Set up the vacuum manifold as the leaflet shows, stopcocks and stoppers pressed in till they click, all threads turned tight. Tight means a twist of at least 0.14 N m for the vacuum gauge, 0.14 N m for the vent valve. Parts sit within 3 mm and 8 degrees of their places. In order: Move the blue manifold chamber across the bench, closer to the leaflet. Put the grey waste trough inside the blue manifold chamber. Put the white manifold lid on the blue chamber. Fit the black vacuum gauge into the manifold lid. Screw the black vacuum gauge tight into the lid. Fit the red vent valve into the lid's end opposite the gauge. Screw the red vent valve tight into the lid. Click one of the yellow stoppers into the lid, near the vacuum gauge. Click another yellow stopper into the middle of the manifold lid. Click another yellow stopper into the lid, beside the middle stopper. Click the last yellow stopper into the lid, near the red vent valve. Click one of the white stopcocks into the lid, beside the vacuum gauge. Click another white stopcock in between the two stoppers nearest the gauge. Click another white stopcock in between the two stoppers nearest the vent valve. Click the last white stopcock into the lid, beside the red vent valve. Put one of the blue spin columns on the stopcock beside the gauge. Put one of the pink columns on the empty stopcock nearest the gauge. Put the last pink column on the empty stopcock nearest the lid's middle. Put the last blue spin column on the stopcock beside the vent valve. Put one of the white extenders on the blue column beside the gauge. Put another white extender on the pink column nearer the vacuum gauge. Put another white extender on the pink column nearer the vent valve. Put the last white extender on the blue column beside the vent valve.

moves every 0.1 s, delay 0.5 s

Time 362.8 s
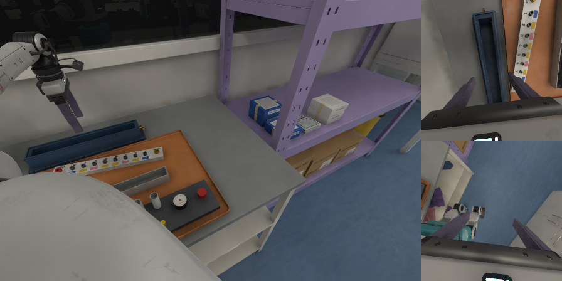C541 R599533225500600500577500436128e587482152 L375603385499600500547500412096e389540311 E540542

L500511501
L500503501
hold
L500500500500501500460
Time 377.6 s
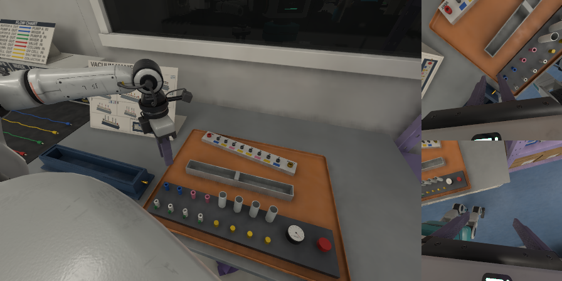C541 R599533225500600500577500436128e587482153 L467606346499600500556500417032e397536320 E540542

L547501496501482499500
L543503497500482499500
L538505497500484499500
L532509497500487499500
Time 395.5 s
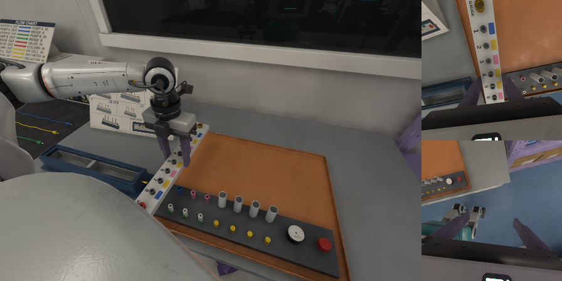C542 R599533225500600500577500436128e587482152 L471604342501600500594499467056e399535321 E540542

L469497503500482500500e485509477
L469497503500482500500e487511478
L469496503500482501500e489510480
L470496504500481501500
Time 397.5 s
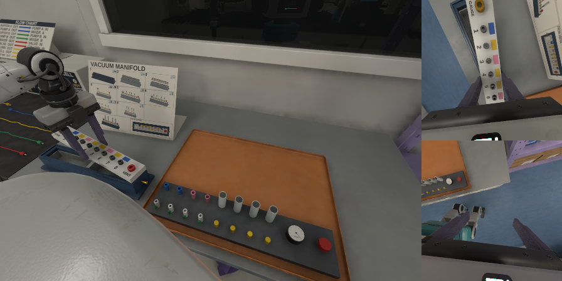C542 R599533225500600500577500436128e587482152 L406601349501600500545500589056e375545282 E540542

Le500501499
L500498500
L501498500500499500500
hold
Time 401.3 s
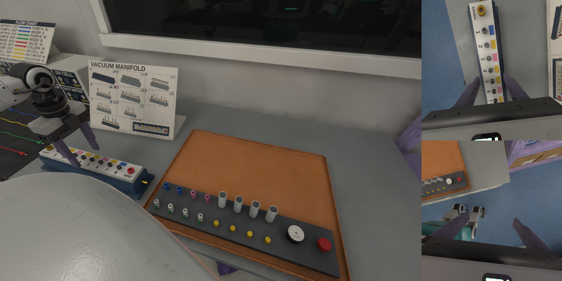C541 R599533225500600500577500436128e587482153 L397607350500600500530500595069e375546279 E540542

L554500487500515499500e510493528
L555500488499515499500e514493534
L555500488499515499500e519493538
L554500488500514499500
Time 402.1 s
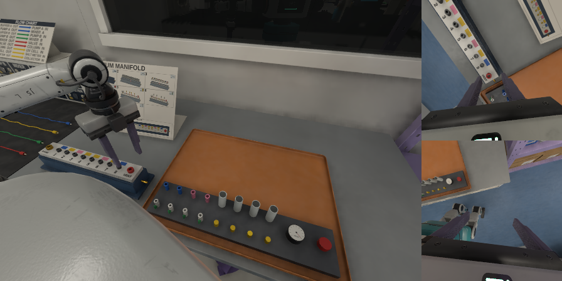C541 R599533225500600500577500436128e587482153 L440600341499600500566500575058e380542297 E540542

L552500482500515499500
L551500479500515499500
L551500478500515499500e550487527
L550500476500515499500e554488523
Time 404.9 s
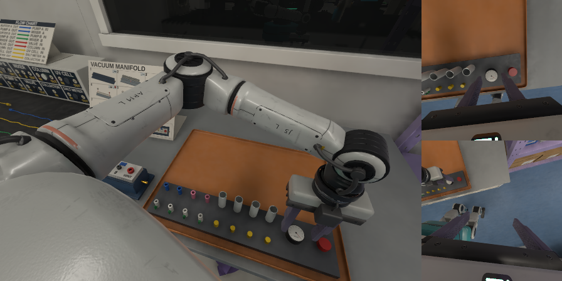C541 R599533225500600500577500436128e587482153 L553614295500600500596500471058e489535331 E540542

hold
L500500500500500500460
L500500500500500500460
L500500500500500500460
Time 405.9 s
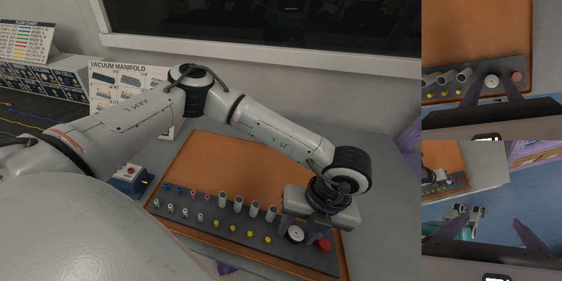C541 R599533225500600500577500436128e587482153 L553623296500600500596500471043e489539331 E540542

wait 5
E507500
E522500
E536500
E536500
hold
hold
hold
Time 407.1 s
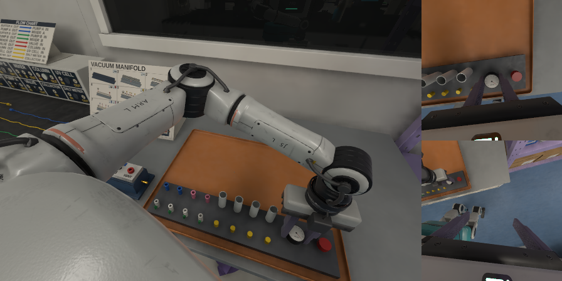C541 R599533224500600500577500436128e586482152 L554623295500600500595500470041e490539331 E540542

hold
hold
hold
hold
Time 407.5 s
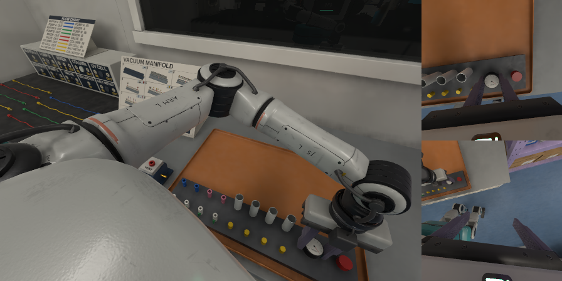C541 R597533211500600500567500426128e575482141 L562623288500600500590500457041e504539332 E548542

L500488500
L500475500
L500461500
L498454502
L490453507
L480459513
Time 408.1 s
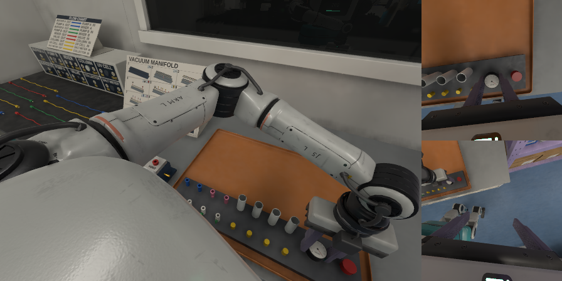C541 R597533210500600500566500425128e574482140 L563623287500600500590500456041e505539331 E549542

L468473521
L459487527
L455496530
L454499531e447498520
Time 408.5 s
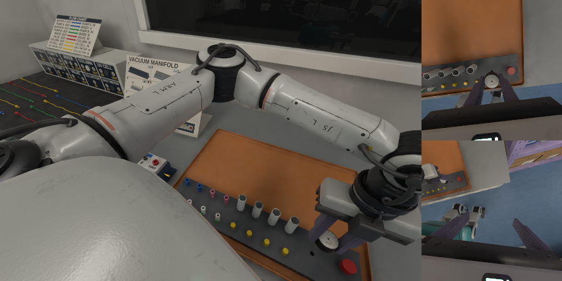C541 R597533210500600500566500425128e574482140 L562605287500600500590500456041e503532333 E549542

L454500531
L454500531
L454501531
L453501531
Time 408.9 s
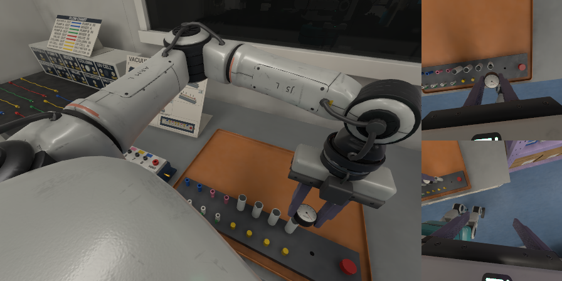C541 R597533210500600500566500425128e574482140 L547595297501600500590499456041e489526340 E549542

L454500531
L454500531
L454500531
L454500530
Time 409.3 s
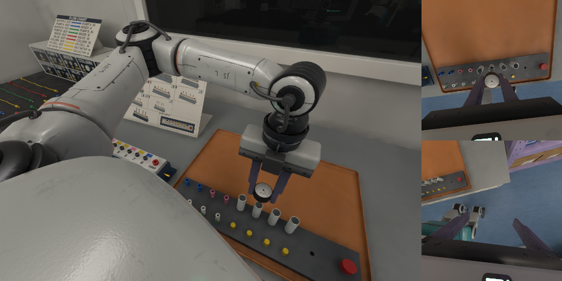C541 R597533210500600500566500425128e574482140 L527595310501600499590499456041e465526347 E549542

L454500530
L454500531
L454500531
L453500530
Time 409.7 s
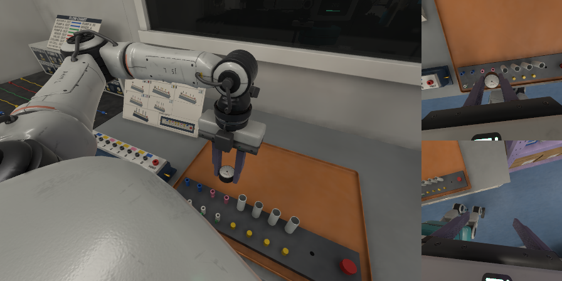C541 R597533210500600500566500425128e574482140 L507595323501600499590499456041e438530346 E549542

L452500527
L452500525e469512468
L451500524e472512469
L450500523e478511471
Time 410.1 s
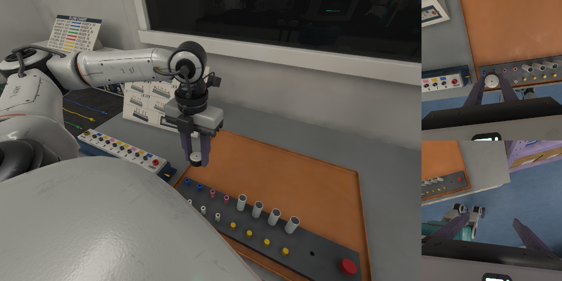C541 R597533210500600500566500425128e574482140 L487595336500600499590499456041e414535336 E549542

L449500522e479508471
L450500522e484505475
L450500521e486498477
L450499522
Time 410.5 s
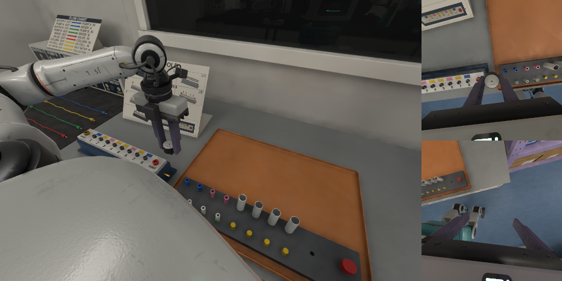C541 R597533210500600500566500425128e574482140 L466595348501600499590499456041e398539322 E549542

L449499522
L449500521e493493486
L450500521501499500500e495491490
L450500522e498494496
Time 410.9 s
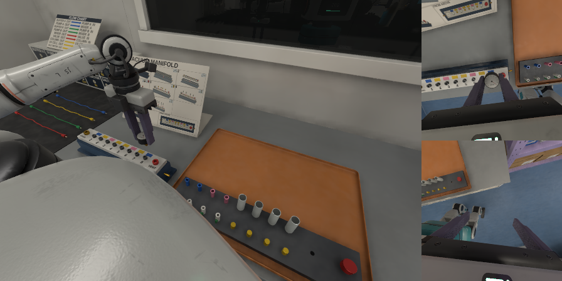C541 R597533210500600500566500425128e574482140 L444595357501600499590499456041e389542310 E549542

L450500522501500501500e500498500
L450500522e502499505
L450500522
L450501522
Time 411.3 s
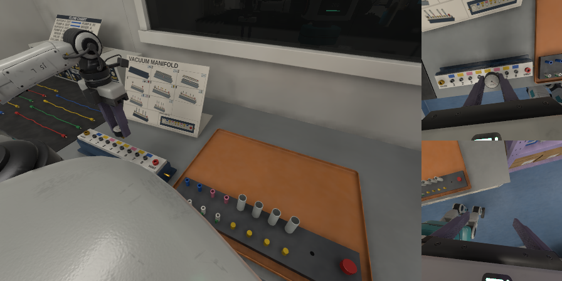C541 R597533210500600500566500425128e574482140 L421595366501600499590499456041e385541302 E549542

L452506521
L458511519
L471515514
L485516508
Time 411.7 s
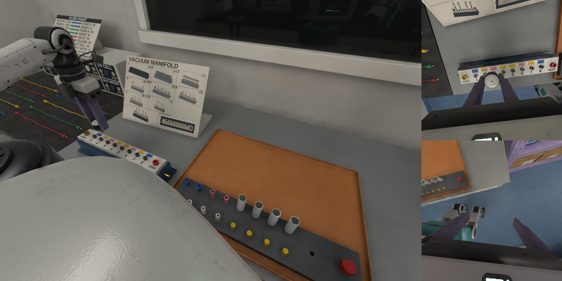C541 R597533210500600500566500425128e574482140 L399595375501600499590499457041e385539302 E549542

L495510504
L500503502
hold
hold
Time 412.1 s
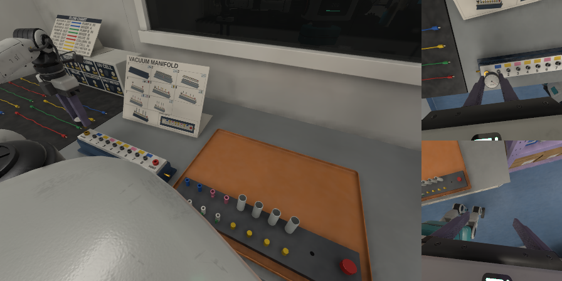C541 R597533210500600500566500425128e574482140 L379598382501600499590499457041e388537308 E549542

hold
hold
L501500500
hold
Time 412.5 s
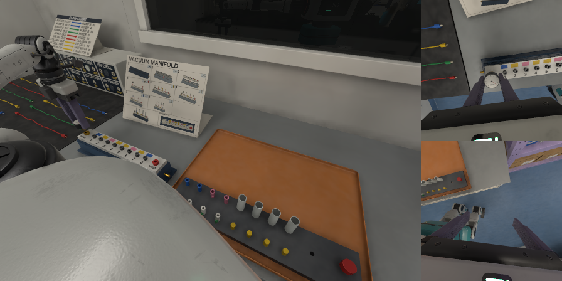C541 R597533210500600500566500425128e574482140 L377602384500600500590500457041e389537310 E549542

L501500501
Le501503500
L500500500
hold
L500501499
L500504499
L500505500
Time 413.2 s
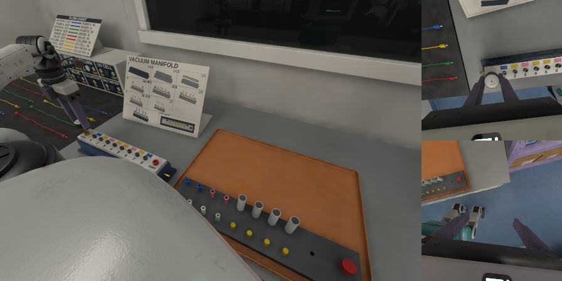C541 R597533210500600500566500425128e574482140 L377602384500600500590500457041e389537310 E549542

L500506500
L501506500
L500505500
L500504500
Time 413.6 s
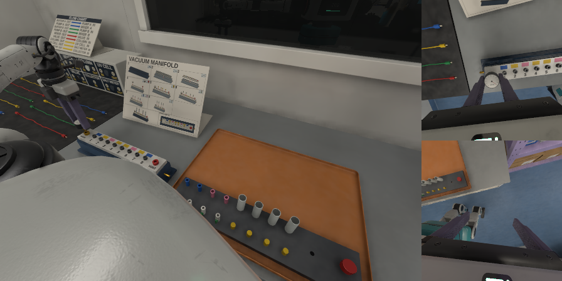C541 R597533210500600500566500425128e574482140 L377602384500600500590500457041e389538310 E549542

hold
hold
hold
L501501500500522500500
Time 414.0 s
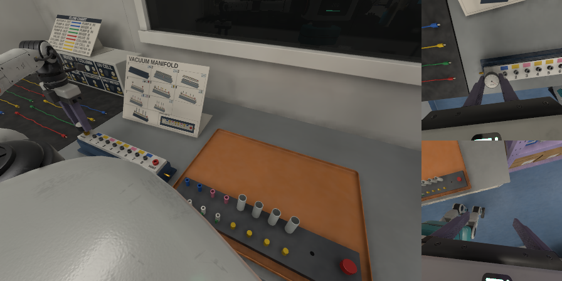C541 R597533210500600500566500425128e574482140 L377605384500600500590500457041e389538310 E549542

L501501500500544500500e500502499
L501502500500552500500
L501502500500553500500
L500502500500553500500e500502500
L500502500500553500500
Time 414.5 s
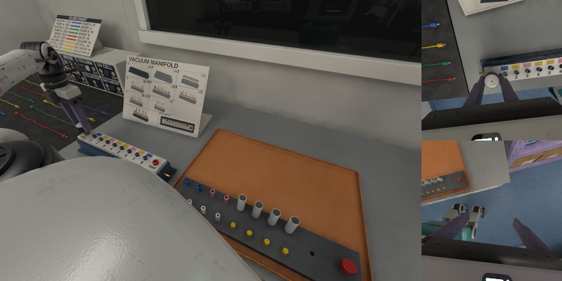C541 R597533210500600500566500425128e574482140 L377606384500600500590500457041e389538310 E549542

L500502500500553500500
L501502500500553500500
L501502500500553500500e499500500
L501502500500553500500
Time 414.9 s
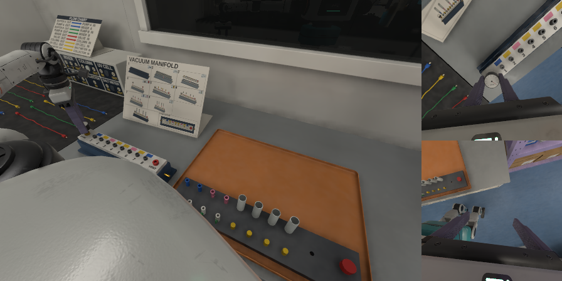C541 R597533210500600500566500425128e574482140 L377606384500600500540500409041e389538310 E549542

L500502500500553500500e500502500
L500502500500550500500
L501502500500531500500
L501502500500512500500
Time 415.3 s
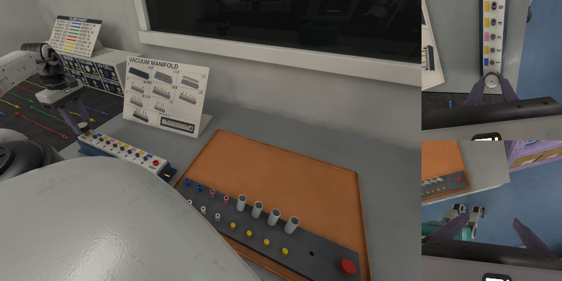C541 R597534210500600500566500425128e574482140 L377606384500600500464500407041e389539310 E549542

hold
hold
L500500500
hold
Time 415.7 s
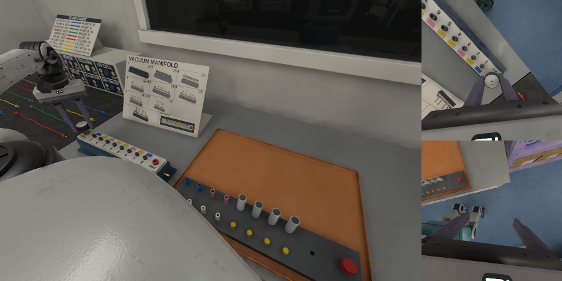C541 R597533210500600500566500425128e574482140 L377605384500600500409500458041e389538310 E549542

hold
hold
L500500500500500500510
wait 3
L500500500500498500500
L500501500500481500500
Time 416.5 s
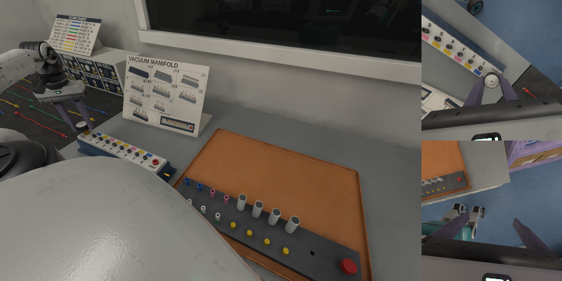C541 R597533210500600500566500425128e574482140 L377605384500600500405500468041e389538310 E549542

L501502500500459500500
L501501500500448500500e501501501
L500500500500445500500
L500500500500445500500
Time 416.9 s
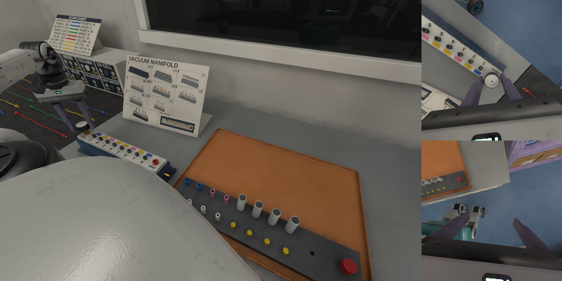C541 R597533210500600500566500425128e574482140 L377605384500600500405500468051e389538310 E549542

L500500500500445500500e501502501
L500500501500445500500
L500500500500445500500
L500500500500445500500e500500499
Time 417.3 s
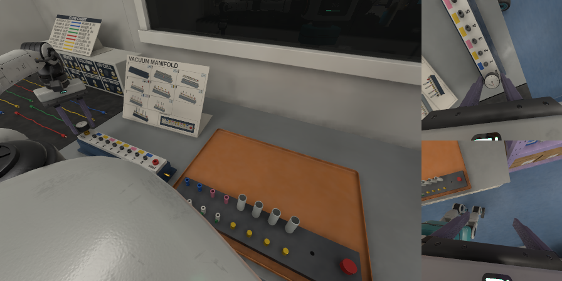C541 R597533210500600500566500425128e574482140 L377606384500600500440500420051e389538310 E549542

L500500500501444500500
L500500500501444500500
Re500499500 L500499500500445500500e500501499
L500500500500445500500
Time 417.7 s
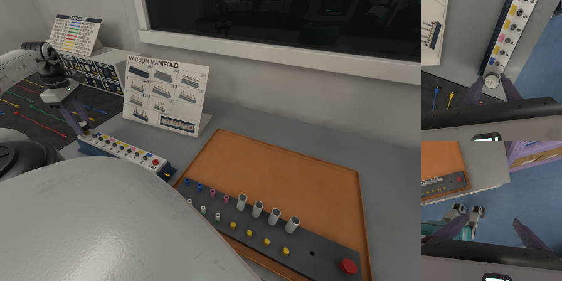C541 R597533210500600500566500425128e574482140 L377606384500600499519499402051e389538310 E549542

L500500500500445500500
Re500499500 L500500500500445500500e500502499
L500500500501445500500
L500500500500445500500
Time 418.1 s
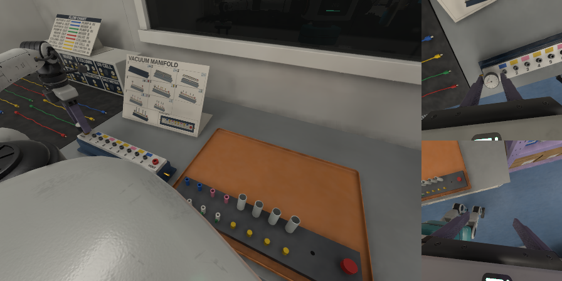C541 R597532210500600500566500425128e574482140 L377605384500600500586500448051e389537310 E549542

L500500500500445500500e500500501
L501500501500445500500
L500500500500445500500
Re500499500 L500499500500444500500e500502500
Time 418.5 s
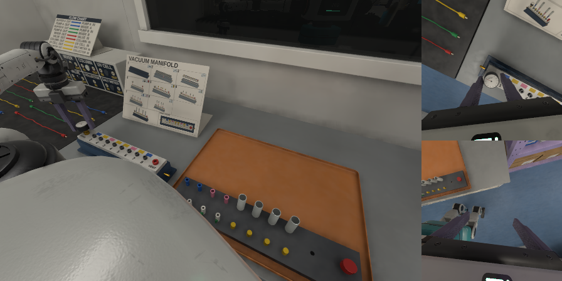C541 R597533210500600500566500425128e574482140 L377605384500600500596500528051e389538310 E549542

L500500500500444500500
L500500500500445500500
L499500499500445500500e500500499
L500500500500445500500
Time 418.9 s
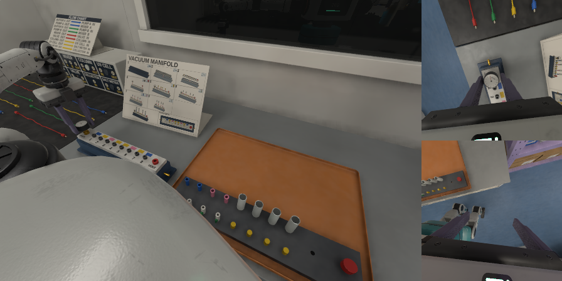C541 R597532210500600500566500425128e574482140 L377605384500600500544500590051e389537310 E549542

L500500500500445500500
L500500500500445500500e501502502
L500500500500446500500
L500500500500463500500
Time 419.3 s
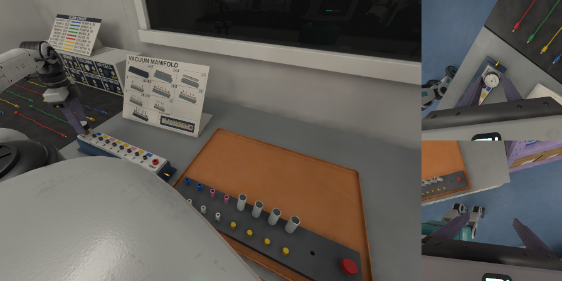C541 R597532210500600500566500425128e574482140 L377605384500600500463500593051e389537310 E549542

L501500500500485500500
hold
L500500500500501500460
L499500499500501500460
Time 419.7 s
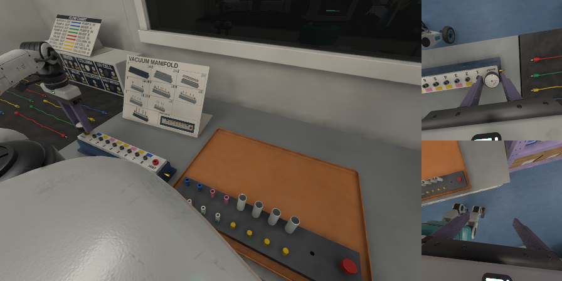C541 R597533210500600500566500425128e574482140 L377606384500600500406500535051e389538310 E549542

L499500499500500500460
L500500500
hold
L501500500500500500490
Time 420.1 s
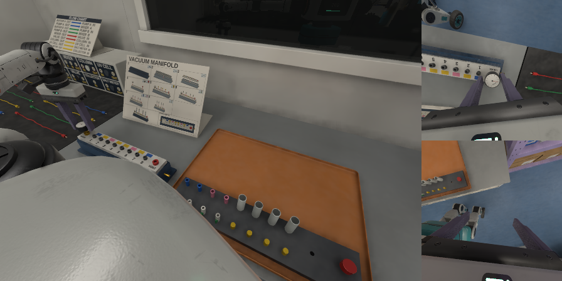C541 R597533210500600500566500425128e574482140 L377606384500600500401500513051e389538310 E549542

L501500500500502500490
L501500500499519500490
L501500500499541500500e501501500
L501500500500553500500
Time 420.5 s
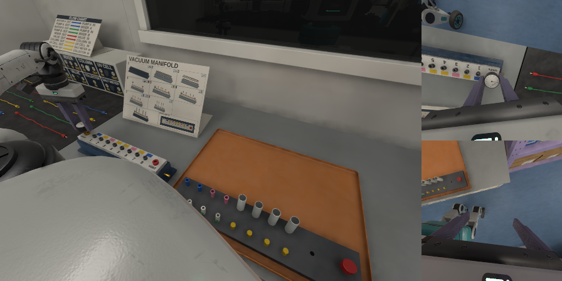C541 R597533210500600500566500425128e574482140 L377606384500600500401500513041e389538310 E549542

L501500500500555500500
Re500499500 L501500500499556500500e501501501
L501500500499556500500
L501500500500556500500
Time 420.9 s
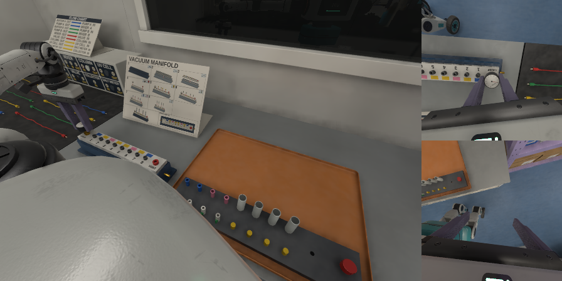C541 R597533210500600500566500425128e574482140 L377606384500600500405500532041e389538310 E549542

L501500500500556500500e500500499
L501500500500556500500
L501500500500556500500
Re500499500 L501500500500556501500e500501500
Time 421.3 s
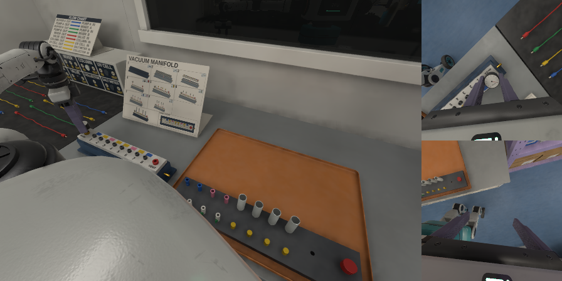C541 R597532210500600500566500425128e574482140 L377605384500600500459500591041e389538310 E549542

L501500499500557501500
L501500499500557501500
L501500499500556501500e501501500
L501500500500556501500
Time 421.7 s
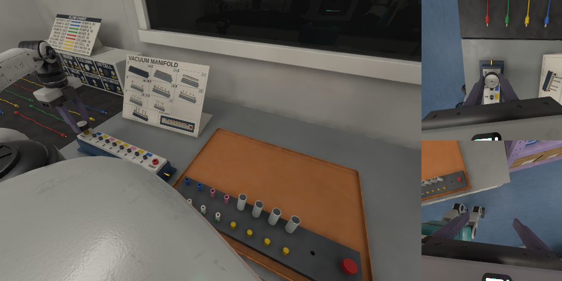C541 R597532210500600500566500425128e574482140 L377605384500600500540500592041e389537310 E549542

L501500500500556500500
L501501500500556500500e501501499
L501501500500556500500
L501501500500556500500
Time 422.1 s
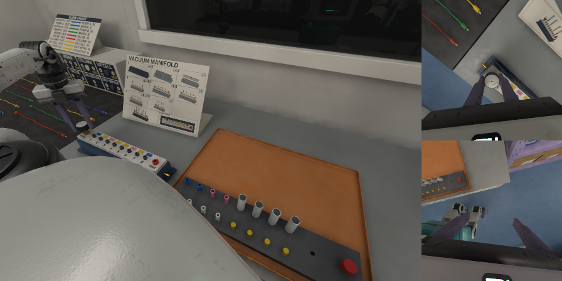C541 R597532210500600500566500425128e574482140 L377605384500600500595500532041e389537310 E549542

L501501500500556500500e500500498
L501501500500555500500
L501501500500555500500e500501498
L501501500500556500500
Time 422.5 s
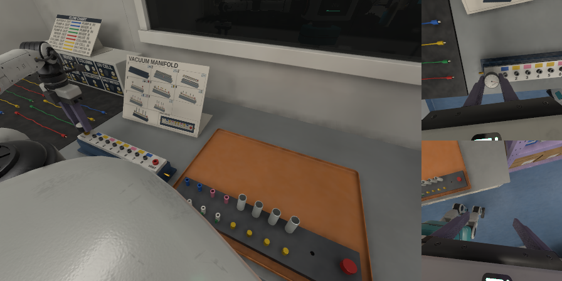C541 R597533210500600500566500425128e574482140 L377606384500600500587499451041e389538310 E549542

L501501500500556500500
Re500499500 L501501500500556500500e499502499
L501501500500556500500
L501501500500555499500
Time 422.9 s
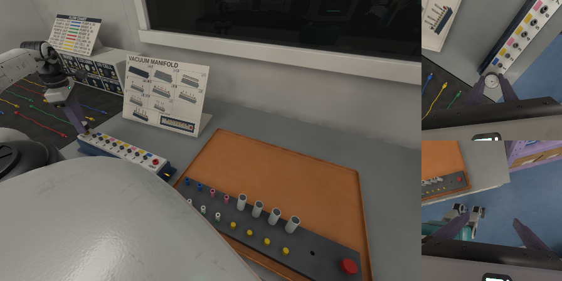C541 R597532210500600500566500425128e574482140 L377605384500600499523499403041e389537310 E549542

L501501500500554499500e501501500
L501501501500537500500
L501501501500515500500
hold
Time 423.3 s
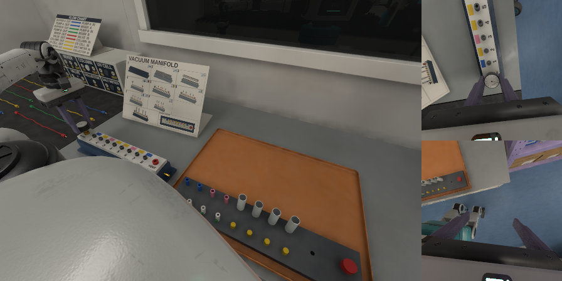C541 R597532210500600500566500425128e574482140 L377605384500600500443499418041e389537310 E549542

hold
L501501500500500499510
hold
hold
